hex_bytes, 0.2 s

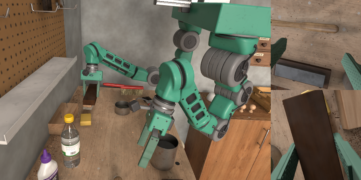R -199 483 927, 2 95 -31, -100 0 -5, 59. L 56 395 433, -28 94 -20, 2 21 98, 104. Base. Camera 591, 4 42 91, 100 -9 0

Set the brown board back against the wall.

5EA8F475B80080080088A800800800800800800000800800800
